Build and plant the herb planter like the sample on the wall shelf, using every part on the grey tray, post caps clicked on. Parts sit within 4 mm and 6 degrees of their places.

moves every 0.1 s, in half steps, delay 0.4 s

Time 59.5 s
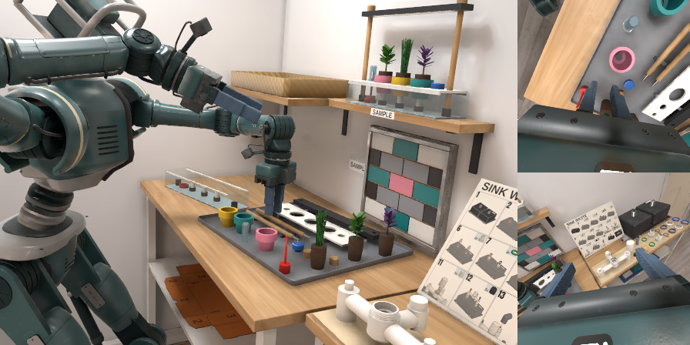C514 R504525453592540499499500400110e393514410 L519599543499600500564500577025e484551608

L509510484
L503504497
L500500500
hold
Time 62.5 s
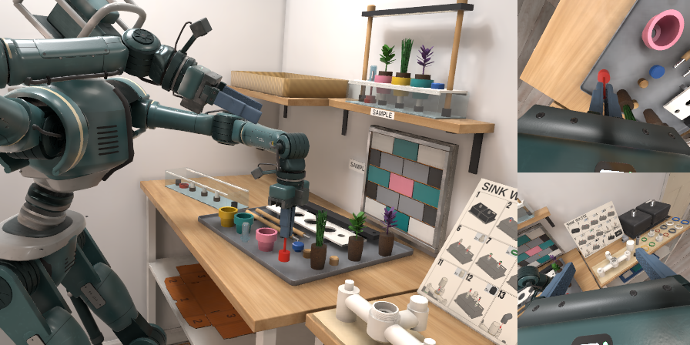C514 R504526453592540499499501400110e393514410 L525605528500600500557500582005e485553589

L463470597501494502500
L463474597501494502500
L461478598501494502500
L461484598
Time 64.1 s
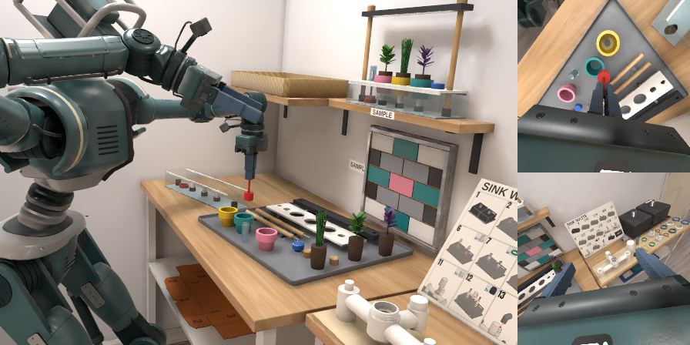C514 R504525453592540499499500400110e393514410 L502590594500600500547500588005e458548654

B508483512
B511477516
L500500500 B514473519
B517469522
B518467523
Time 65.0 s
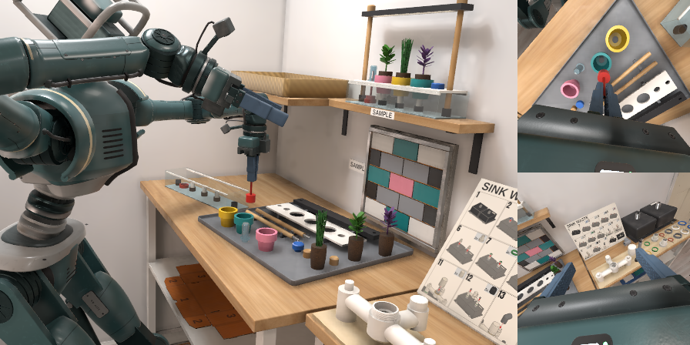C514 R514525447591540505505500400110e406514397 L504590588500600500542500591005e456548645

B512477517
B509483512
B506489508
hold
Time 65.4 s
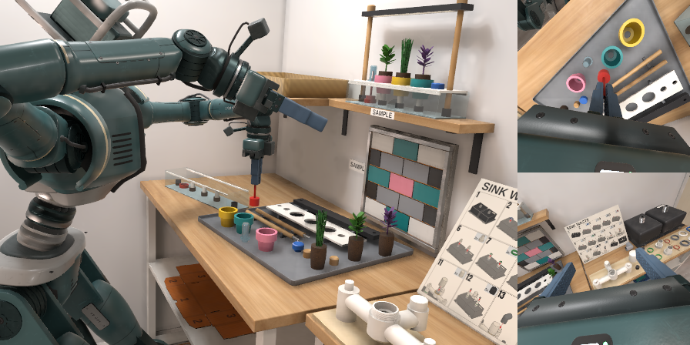C514 R527526441591540511512500401110e422514384 L506590581500600500535500594005e455548634

hold
hold
L489498518 B500499500
L479498539
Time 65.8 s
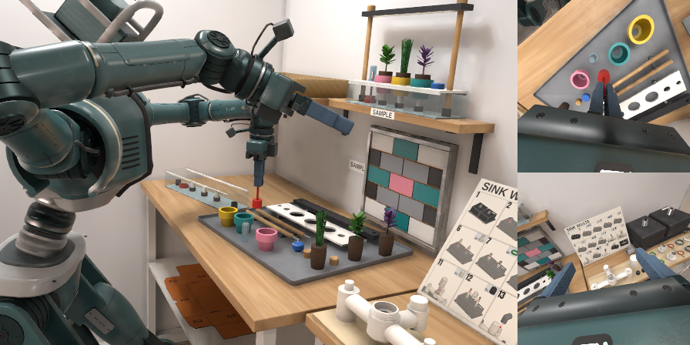C514 R534526438590540515516501401110e432514377 L508590577500600500531500595005e455548628

L467500560500498500500
L460502575
L452504588500496500500
L450504595501496502500
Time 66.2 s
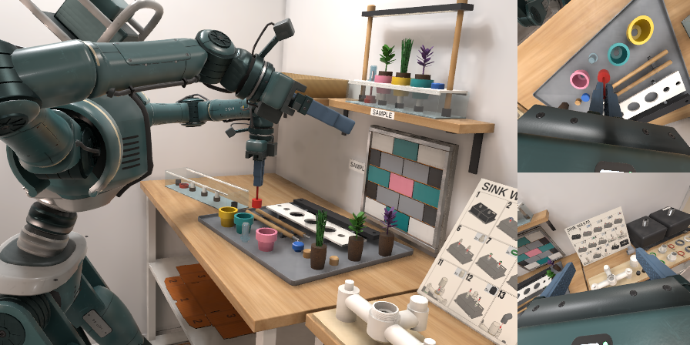C514 R534526438590540515516500401110e432514377 L506590580500600500531500595005e451548630

L448504598501496502500
L451504599500494500500
L451502599
L449500599502496499500
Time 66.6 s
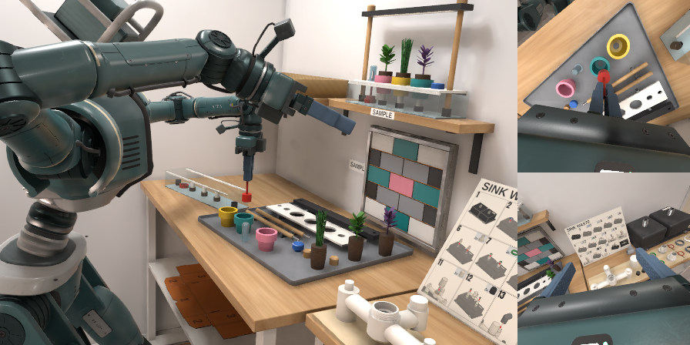C514 R534525438590540515516500401110e432514376 L497590596500600500529500596005e432547637

L449500599503494501500
L449500599501494502500
L451500599500496500500
L451500599500496500500e447498493
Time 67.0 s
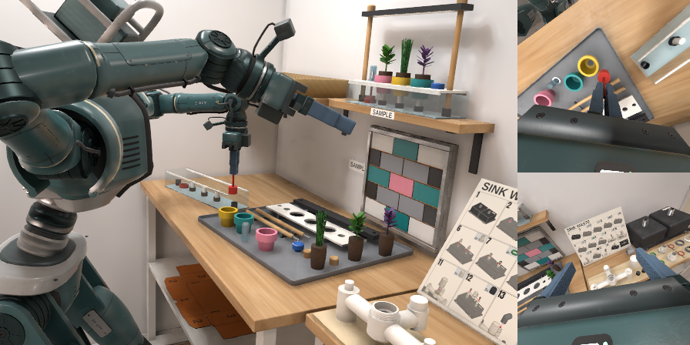C514 R534525438590540515516500401110e432514376 L486591617500600500526500596005e413544639

L451502599500494500500
L451502599502494499500
L449504599503494501500
L450504597
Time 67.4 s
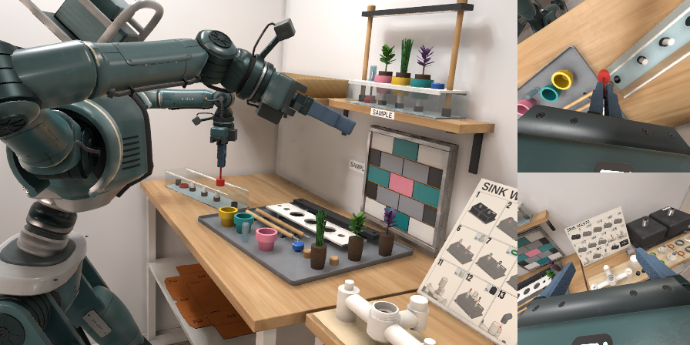C514 R534525438590540515516500401110e432514376 L476591636500600500523500597005e402541638

L448506598500494500500
L448510598500494500500
L448514596502494499500
L447520594502494499500e508506504
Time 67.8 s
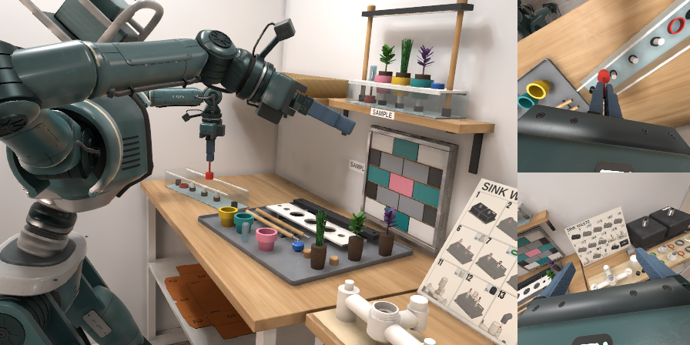C514 R534525438590540515516500401110e432514377 L465592657500600500519500598005e394541636

L447526594502494499500e517510507
L450534589500494500500e525508506
L455542574e530508509
L463546559503496501500e528512508
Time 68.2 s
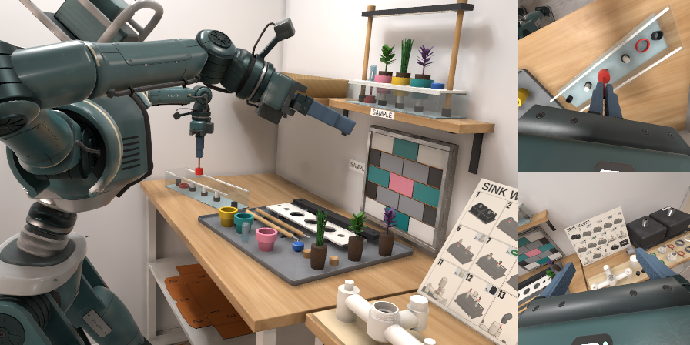C514 R534525438590540515516500401110e432514377 L452594680500600500514500599005e393540636

L479544537e523508505
L489536518
L496520508500500500500
hold
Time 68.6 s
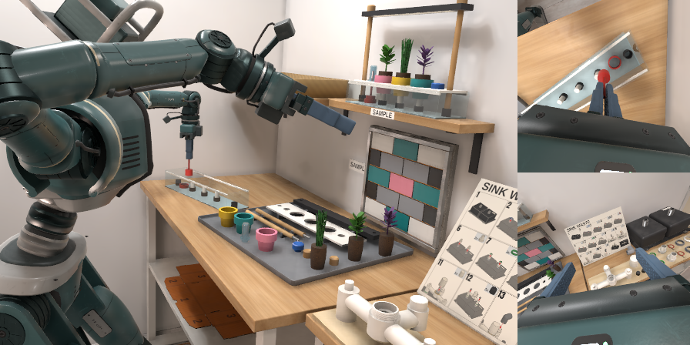C514 R534525438590540515516500401110e432514376 L442601696500600499511501599005e397541637

hold
L499500498
hold
hold
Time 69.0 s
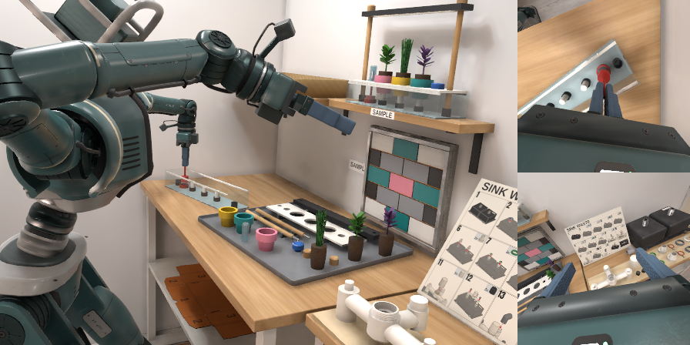C514 R534525438590540515516500401110e432514377 L439608702500600500510500600005e401543638

hold
L497508499
L495514497
L497516499
L500514500
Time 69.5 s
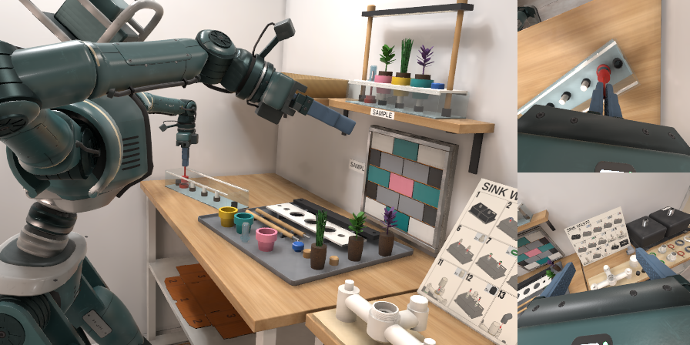C514 R534525438590540515516500401110e432514377 L439608701500600500510500600005e401543638

L500514500
L500514500
L500512500
L500508500
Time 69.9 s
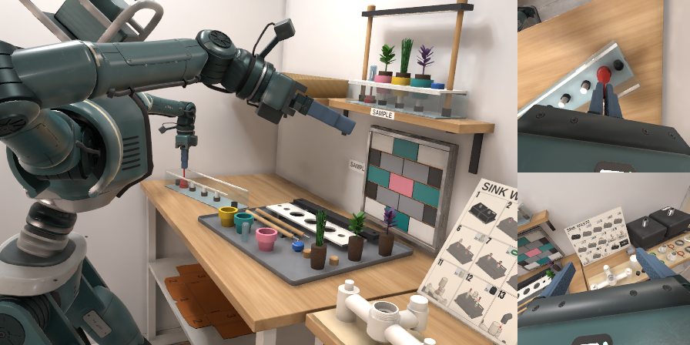C514 R534525438590540515516500401110e432514377 L438610701500600500510500600005e400543638

hold
hold
L500502500
hold
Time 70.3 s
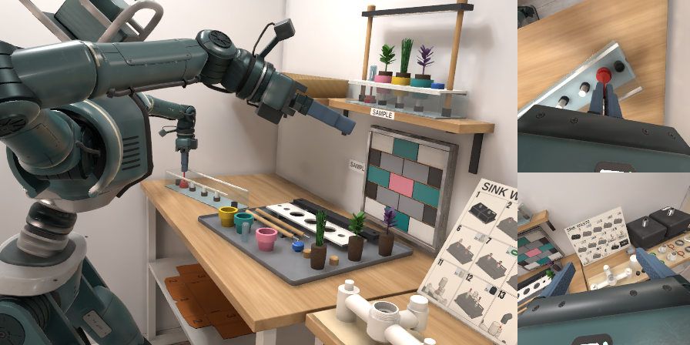C514 R534525438590540515516500401110e432514377 L438613701500600500510500600005e401543638

hold
hold
L500500500
hold
hold
hold
L500500500500500500513
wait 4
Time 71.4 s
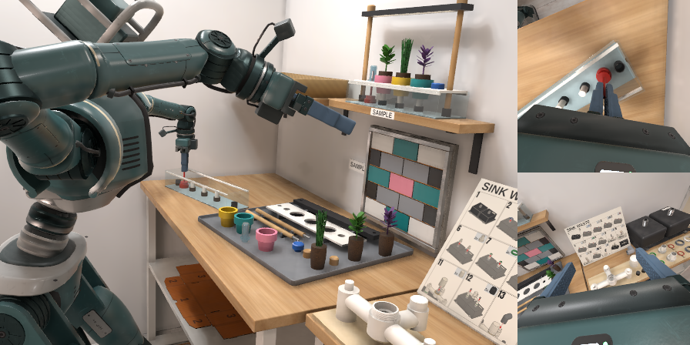C514 R534525438590540515516500401110e432514377 L438613701500600500510500600005e401543638

hold
L500482500
L502462499500500500528
L514448491500498500500
L535446478500496500500
L560466459500492500500
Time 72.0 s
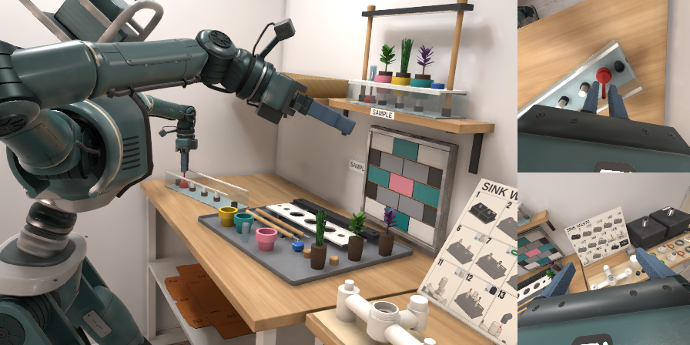C514 R534525438590540515516500401110e432514377 L438613701500600500510500600018e401543638

L580490443500488500500
L588504435500486500500
L589508432500486500500
L586512431500488500500
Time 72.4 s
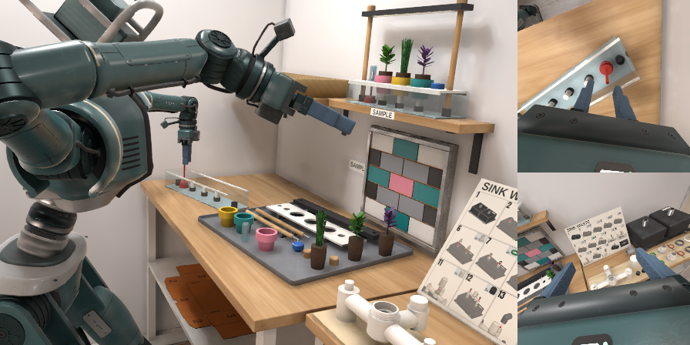C514 R534525438590540515516500401110e432514377 L442603699500600500508500600040e399542637

L586514431498488501500
L584512430498486501500
L583512428499486498500
L581512428499486498500
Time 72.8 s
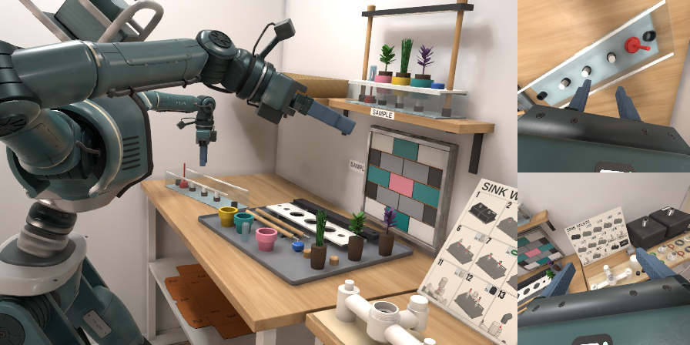C514 R534525438590540515516500401110e432514377 L460603686500600501499499600046e402542638

L581510428500486500500
L581510426500488500500
L580510425500488500500
L579510423500486500500
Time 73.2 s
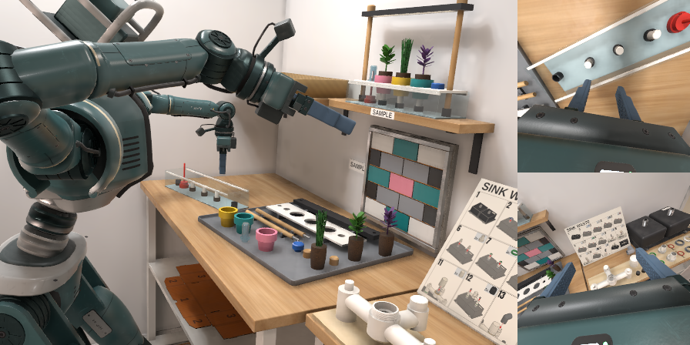C514 R534525438590540515516500401110e432514377 L478605671500600500489500599046e411544639

L579510423500486500500e570508489
L578508423499486498500
L578506425499488498500
L578508423498488501500
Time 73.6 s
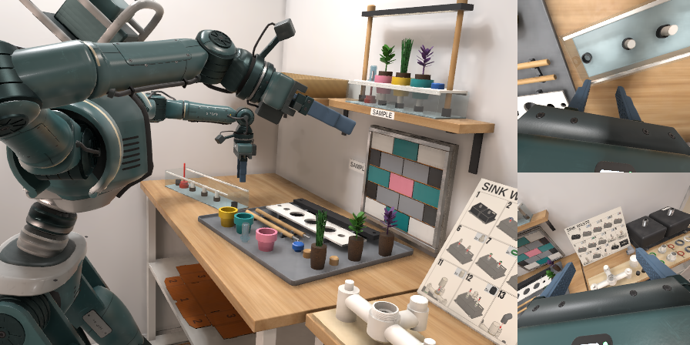C514 R534525438590540515516500401110e432514377 L496608656500600500480500598046e423548639

L577506421500486500500
L577506421500486500500
L577506421500488500500
L577506421500488500500
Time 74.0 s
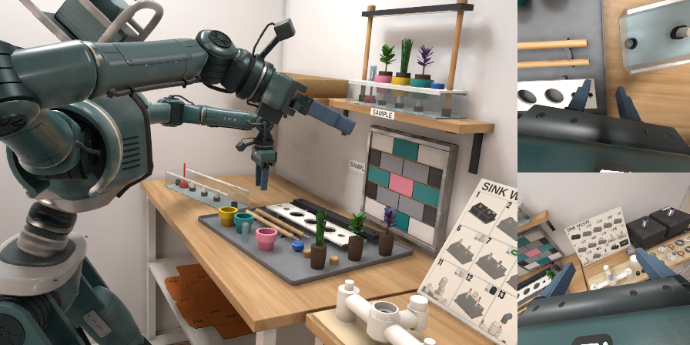C514 R534525438590540515516500401110e432514377 L515609637500600500469500595046e442551634

L577506421500486500500
L577508421500486500500
L576510424499486498500
L570512432499486498500
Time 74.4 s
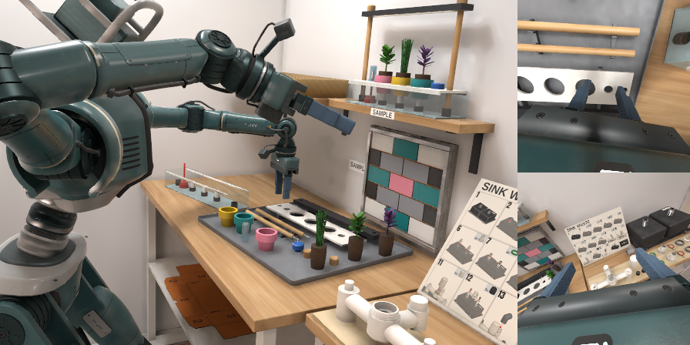C514 R534525438590540515516500401110e432514377 L532611620500600500460500592046e460553624

L559514442500488500500
L541520459502492499500
L525522475
L511516490
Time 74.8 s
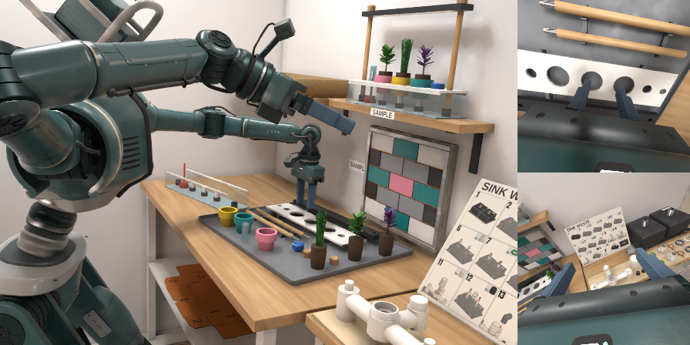C514 R534525438590540515516500401110e432514377 L548612604500600500450500587046e476555609

hold
hold
hold
hold
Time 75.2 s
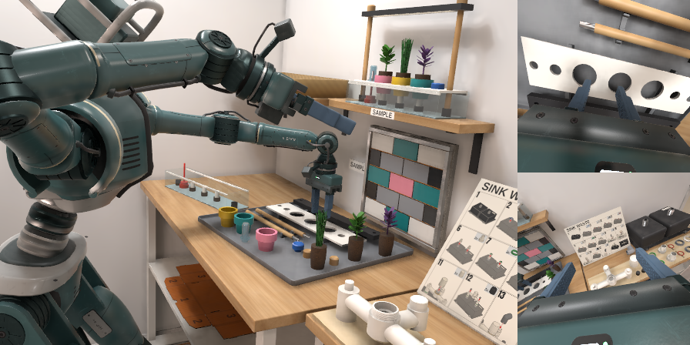C514 R534525438590540515516500401110e432514377 L556616597500600500446500584046e481556600

L498520501
L494540502
L494544502
L498534501
L500520500
